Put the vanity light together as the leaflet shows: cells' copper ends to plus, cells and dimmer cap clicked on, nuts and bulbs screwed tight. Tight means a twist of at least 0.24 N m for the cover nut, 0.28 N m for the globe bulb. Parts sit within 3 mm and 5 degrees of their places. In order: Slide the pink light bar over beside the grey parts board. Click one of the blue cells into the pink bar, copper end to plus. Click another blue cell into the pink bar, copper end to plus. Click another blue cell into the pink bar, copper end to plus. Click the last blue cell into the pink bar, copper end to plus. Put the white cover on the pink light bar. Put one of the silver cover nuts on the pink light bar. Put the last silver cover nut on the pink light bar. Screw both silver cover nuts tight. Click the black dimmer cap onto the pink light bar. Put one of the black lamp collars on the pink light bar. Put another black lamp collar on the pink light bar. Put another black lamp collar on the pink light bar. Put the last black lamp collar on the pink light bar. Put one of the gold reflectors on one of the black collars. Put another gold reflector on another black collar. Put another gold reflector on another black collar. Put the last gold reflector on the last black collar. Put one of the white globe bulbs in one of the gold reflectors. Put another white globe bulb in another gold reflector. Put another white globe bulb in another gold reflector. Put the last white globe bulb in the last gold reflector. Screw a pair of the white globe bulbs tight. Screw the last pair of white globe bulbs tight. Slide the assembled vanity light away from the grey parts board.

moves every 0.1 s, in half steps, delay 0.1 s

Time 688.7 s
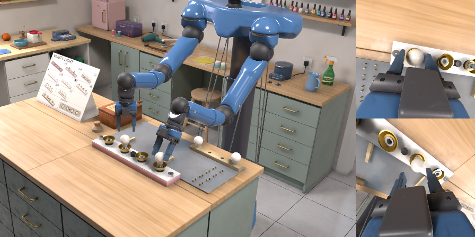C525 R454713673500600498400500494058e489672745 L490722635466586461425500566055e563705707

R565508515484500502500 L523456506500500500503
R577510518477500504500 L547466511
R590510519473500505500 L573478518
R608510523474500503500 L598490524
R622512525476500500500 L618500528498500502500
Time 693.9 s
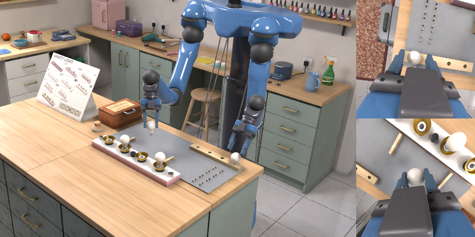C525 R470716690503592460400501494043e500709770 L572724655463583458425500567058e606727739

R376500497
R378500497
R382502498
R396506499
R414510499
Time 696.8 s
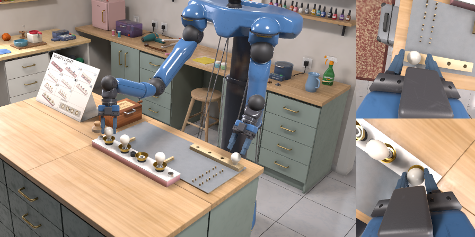C525 R428726689502591460400500494043e479696769 L572724655463583458425500567058e606728740

L500536500
L500534500
L500528500
R500502500500500498512 L500520500500500500479
hold
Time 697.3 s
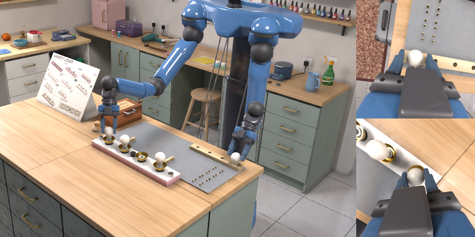C525 R428726689502591460400500494043e479696769 L573733654463583458425500567058e607728745

L500502500
L500500500
hold
hold
R500496502 L500498500500500500493
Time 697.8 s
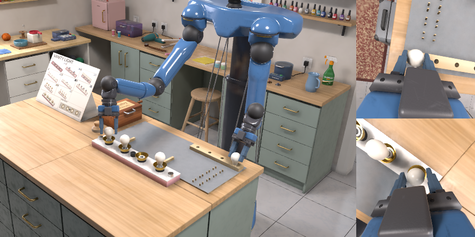C525 R428726689503592460400501494055e479696769 L573734655463583458425500567043e607728746

R500482502506500503500 L500482500500500500504
R500468504514502503500 L498462500
R500458504521502506500 L492454499
R497456506527502507500 L482452498
R499456506529502507500 L458458500
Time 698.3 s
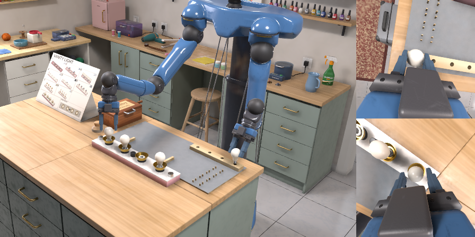C525 R428719690499596471400498495055e478689762 L571726655463583458425500567043e605727739

R499462508527502507500 L430466499
R499474506519502506500 L404474498
R498486504514502503500 L386478498500500502500
R498496504508500501500 L377482499
R498498502504500500500 L377486499
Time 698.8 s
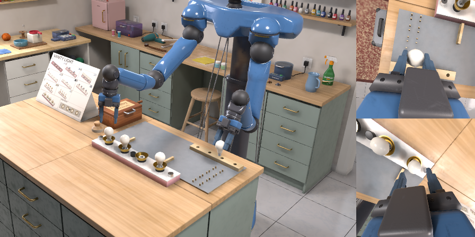C525 R428712691494599490400494496055e477680756 L547718654463583458425500566043e595725728

R500502502 L377490499
R502502500 L378492497
L378492497
L378494497
L378498497
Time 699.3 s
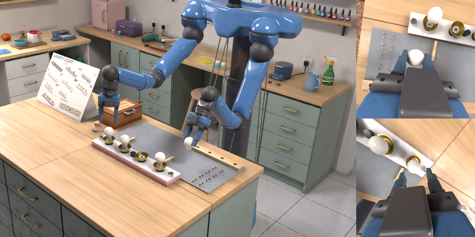C525 R428712691494599492400494496055e477680756 L513716653463583458425500566043e577718720

L378500497
L380502498
L384504498
L398508497
L416510497
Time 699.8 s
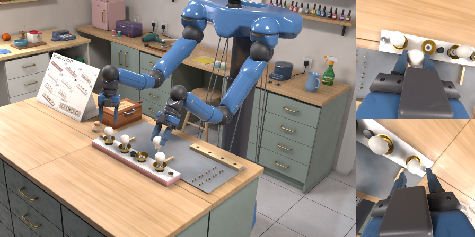C525 R428712691494599492400494496055e477680756 L480717653463583458425500566043e558706716

L442514498
L468518499
L488518497
L498514498
L502508498
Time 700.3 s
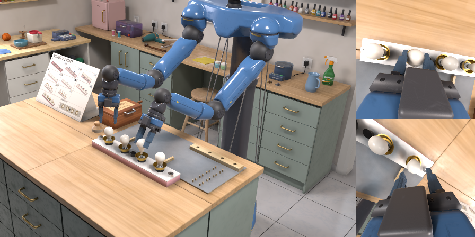C525 R428712692494599491400494496055e477680756 L469721653463583458425500566043e554703716

L502504500
hold
L500500500
hold
hold
hold
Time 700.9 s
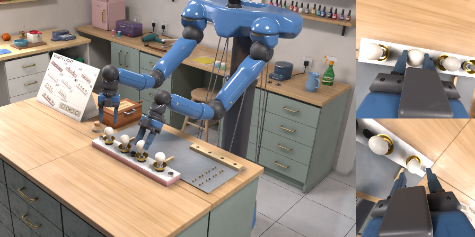C525 R428712691494599491400494496055e477680756 L469722653463583458425500566043e554703716

L502500500498500502500
L502502502494500503500
L502504504494500503500
L500506502496500502500
L500510500
L500510500
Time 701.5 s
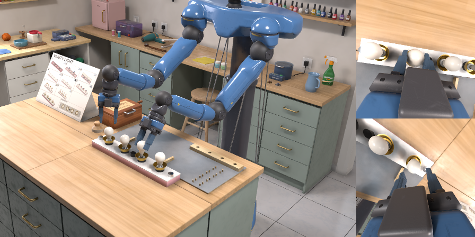C525 R428712692494599491400494496055e477680756 L469723653461581455425501566043e556705718

L502510500
L502510500
L500508500
hold
hold
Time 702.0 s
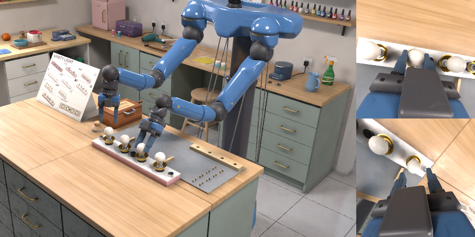C525 R428712691494599491400494496055e477680756 L469725653461580455425501566043e556706718

L502502502500500500512
hold
hold
hold
hold
